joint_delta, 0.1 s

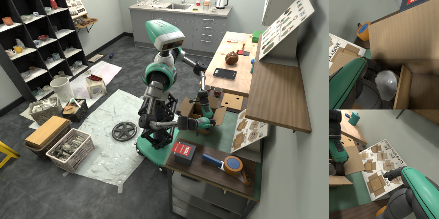R joints -10 46 55 107 98 -89 -47, 420 -473 1089, 29 20 -94, 74 58 35, 96, tips 15 -12 123, 24 105 125, 6 106 125, -10 40 66, -21 39 60. L joints 70 -1 -90 86 46 -55 30, 426 -240 902, 0 -1 -100, -46 89 0, 44, tips 15 -8 125, 15 -91 126, 6 -45 63, -10 -43 56, -22 -42 51. Torso joints 321. Base. Camera 360 -1239 1930, -17 72 -67, 98 20 -4

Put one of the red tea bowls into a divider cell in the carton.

R500499498498500501496500t500500500i500500500m500500500r500500500l500500499 L500502500497501500499501t500501500i500499500m500500500r500500500l500500500
